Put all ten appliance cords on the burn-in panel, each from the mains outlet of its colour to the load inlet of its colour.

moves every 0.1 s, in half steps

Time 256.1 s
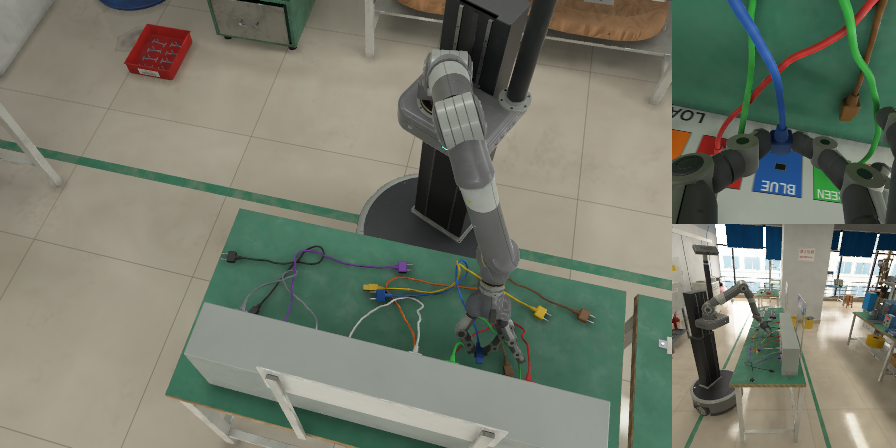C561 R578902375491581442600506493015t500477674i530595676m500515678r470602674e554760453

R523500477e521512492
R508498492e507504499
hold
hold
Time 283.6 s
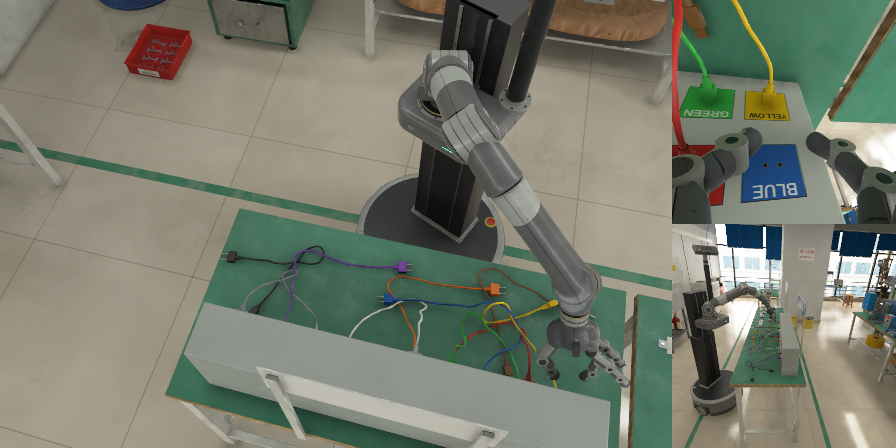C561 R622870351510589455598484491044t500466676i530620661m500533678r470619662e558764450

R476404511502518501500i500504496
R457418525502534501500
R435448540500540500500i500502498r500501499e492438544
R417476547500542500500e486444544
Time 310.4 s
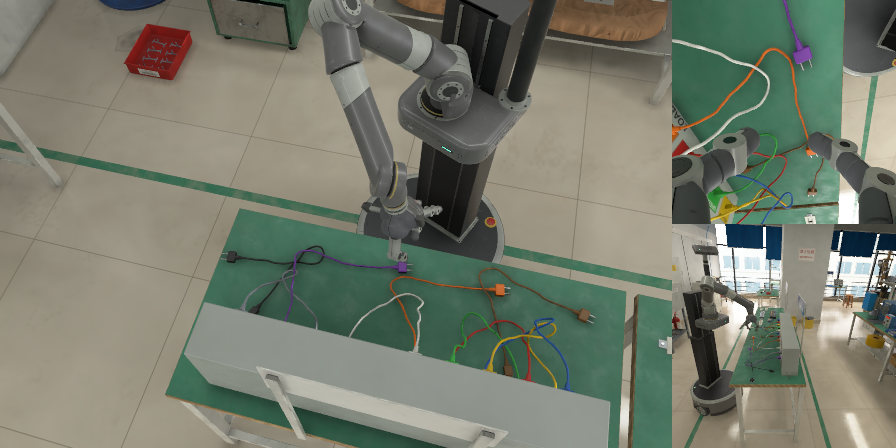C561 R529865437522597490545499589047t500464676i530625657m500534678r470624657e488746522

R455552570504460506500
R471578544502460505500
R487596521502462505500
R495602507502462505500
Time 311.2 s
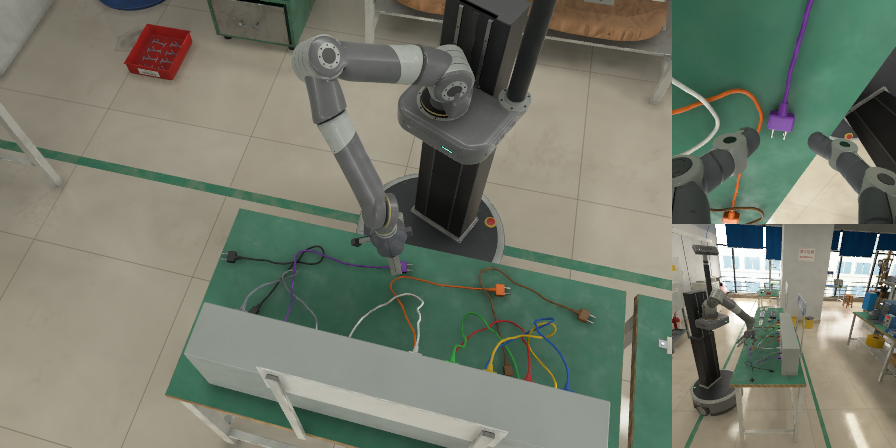C561 R524905446517598503489499599047t500464676i530625657m500534678r470624657e477767508

R502552501498486504500
R501526503499494502500
hold
hold
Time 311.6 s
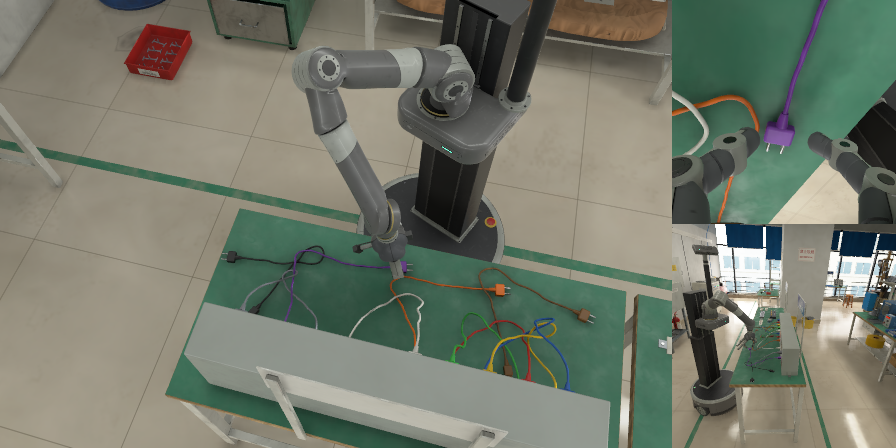C561 R524910446516599503485499599047t500464676i530625657m500534678r470624657e477771503

hold
R508510497500498500500
R515520495
R517528496501496498500
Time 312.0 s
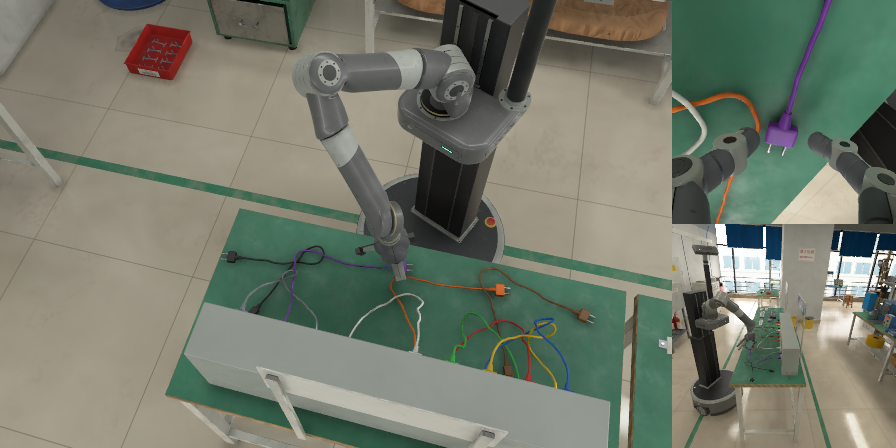C561 R526913445516599504484499599047t500464676i530625657m500534678r470624657e477772500

R512528497
R503526499
R500520500
R499510502
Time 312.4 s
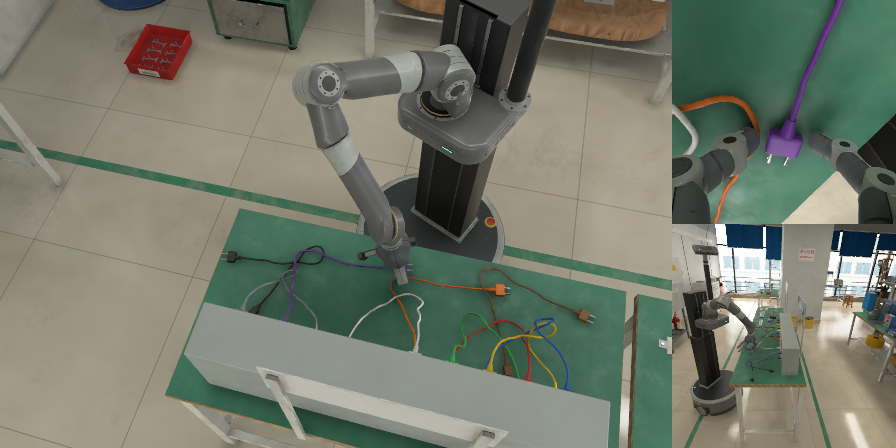C561 R527918445517599504482499598046t500465676i530625657m500534678r470624657e477777497

hold
Rt500499500
R498502499
hold
R499502502500500500500
R498502504t500504500m500496500
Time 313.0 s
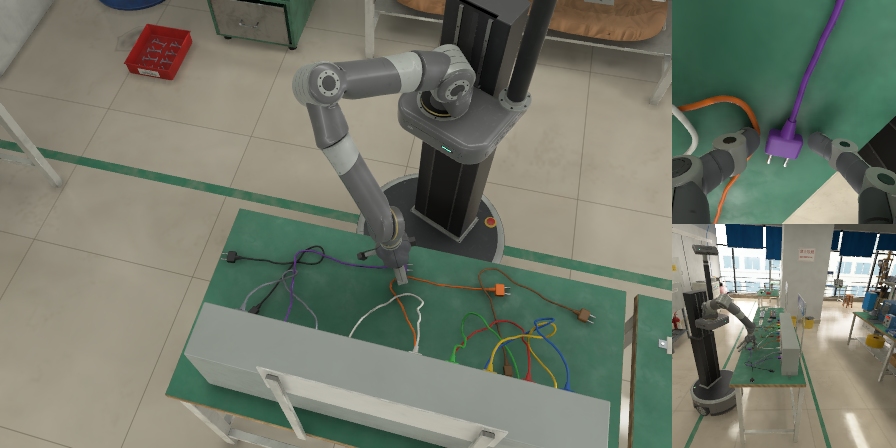C561 R527918445517599504482499598047t500464676i530625657m500534678r470624657e476777497

Rt500505500m500495500
Rm500495500
Rt500505500m500495500
R501502503t500505500m500495500
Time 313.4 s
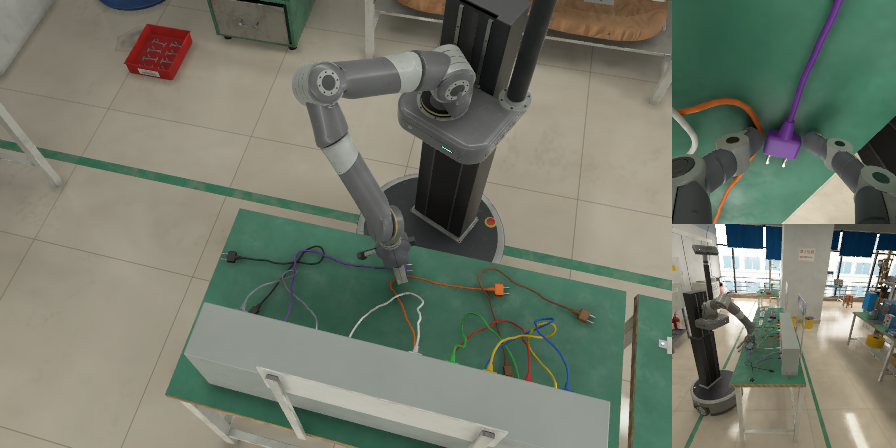C561 R527918445517599503482500598038t500468676i530625657m500528678r470624657e476777497

Rt500505500m500495500
Rt500501500m500499500
Rt500515495i500497503m500478492r500498502
Rt500529488i500493506m500458479r500495505
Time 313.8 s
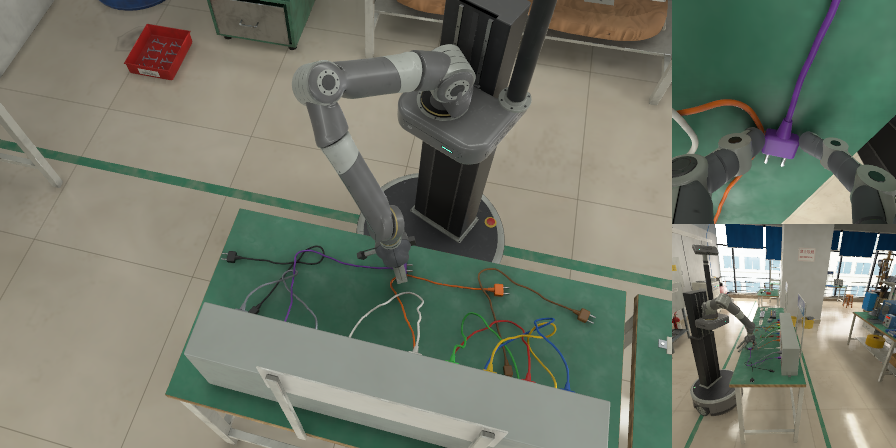C561 R527918446517599503482500598032t500470676i530623658m500524678r470623658e476777497

Rt500539482i500493506m500447467r500492506
R500498500i500492506r500492506
R500484500i500492506m500448468r500492506
R500466500500502500500t500535484i500492506m500450471r500492505e501480518
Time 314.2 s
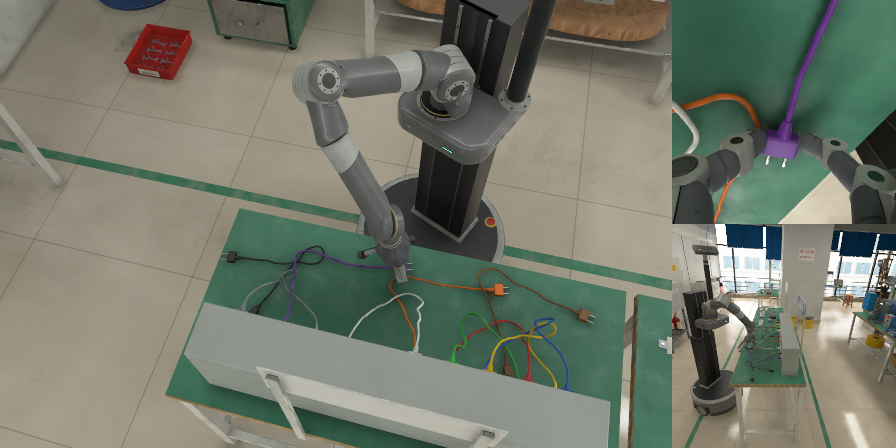C561 R527916445516599504482499598030t500471675i530613666m500524677r470613666e477776498

R498442499500516500500t500530488i500492505m500457478r500492505e504464532
R497424497500532500500t500524491i500492505m500464483r500492505e508448543
R496410494500544500500t500519493i500492505m500471488r500492505e515438552
R494402493500550500500t500523492i500492505m500466485r500492505
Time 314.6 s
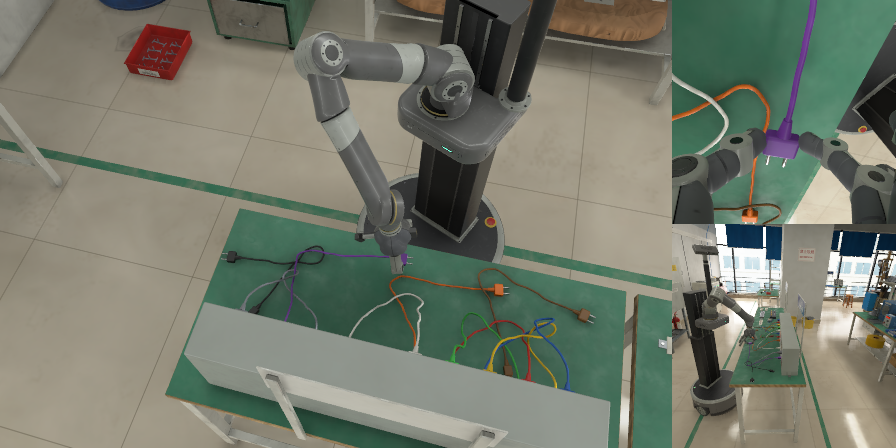C561 R526898444516599499509500600030t500471675i530604672m500524677r470603672e478765507

R493400495501552498500t500527490i500492504m500461481r500491504
R494400493501552498500t500530488i500495502m500456477r500494503
R492402488501554498500t500534485i500497501m500451472r500496502
R486404481501554498500t500537483i500497501m500447468r500497501e536448548
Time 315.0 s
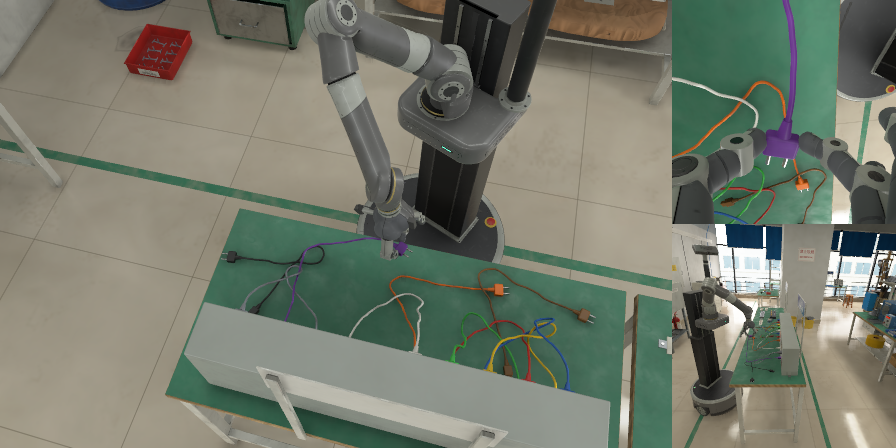C561 R524876442515599493548499588030t500472675i530597675m500524677r470596676e486749520

R473418462501552498500e528464527
R459438443501552498500r500499500e520480500
R449466426500552500500e511496474
R443486419500552500500
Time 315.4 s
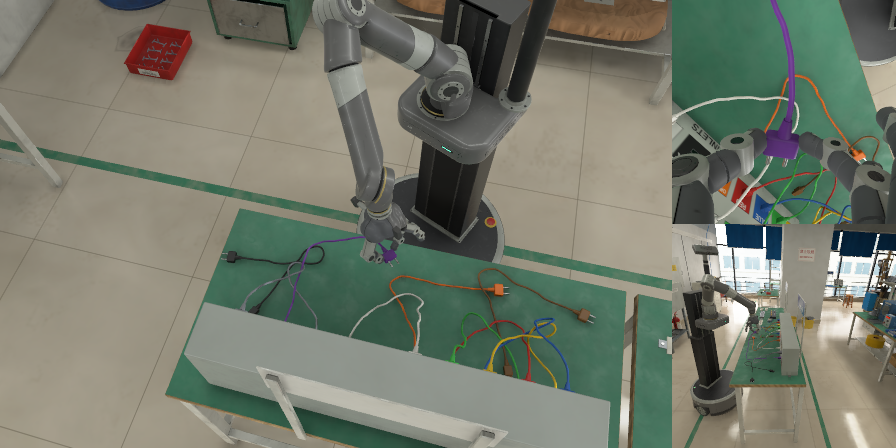C561 R515865429511599488578499562029t500472675i530595676m500524677r470594676e491744521

R441496419500552500500
R440500420500552500500
R441502419499552502500
R441506419499552502500
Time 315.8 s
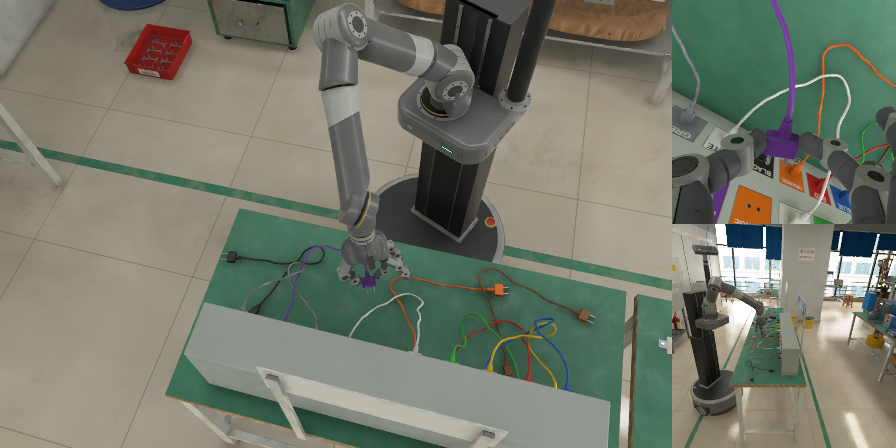C561 R502865411506599485597498526029t500472675i530595676m500524677r470594676e491747509

R447518425499550502500
R455530433499546502500
R465534448497534501500
R479532467497520501500
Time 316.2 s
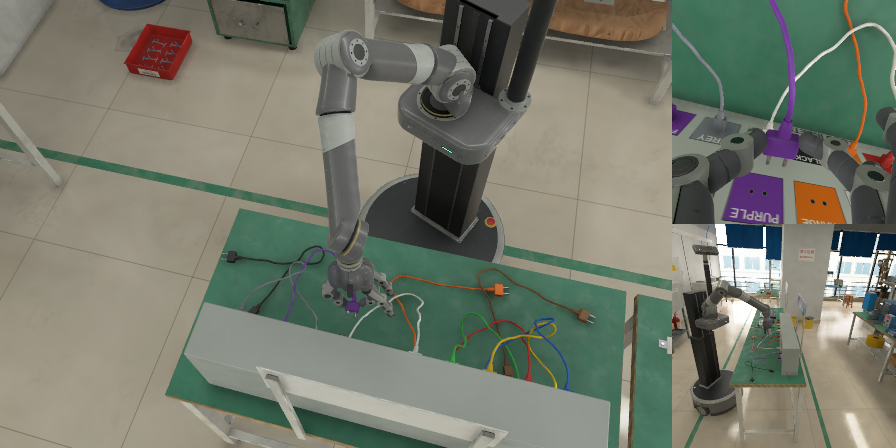C561 R493871397502599484600498496029t500472675i530595676m500524677r470594676e492753496

R490520487499510502500e495516485
hold
Rt500534484i500499500m500450470
Rt500529488i500495502m500456477r500496502
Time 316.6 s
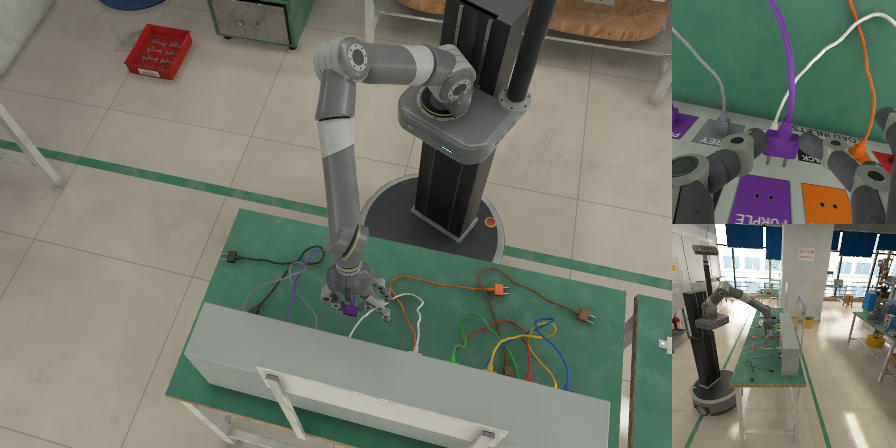C561 R492872396501599484600498493029t500472675i530594676m500524677r470594676e491756494

R499500497499500502500t500524491i500492503m500463483r500492503
R494500484t500519494m500471488r500494503
R489500469499500502500t500517495i500499500m500473490r500499500
R487502458i500504499r500504499
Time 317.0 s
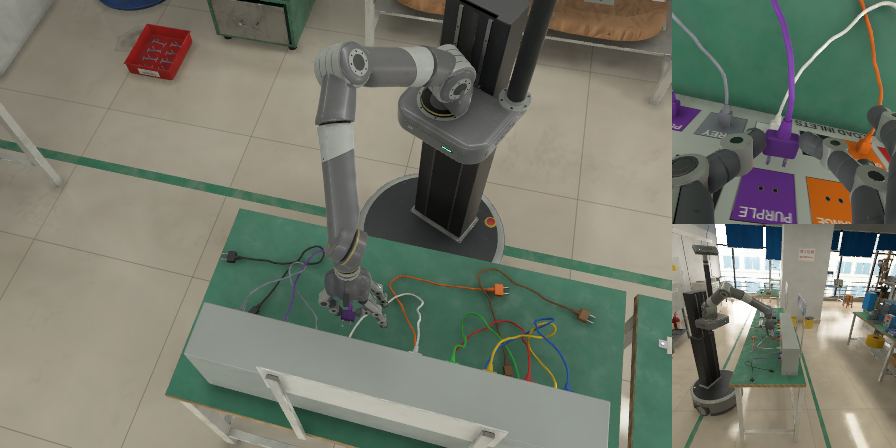C561 R491873392499599483600499493031t500471676i530588678m500525678r470588679e491757491

R487502453499502502500
R487500458i500504499r500504498
R490500467
R493498475
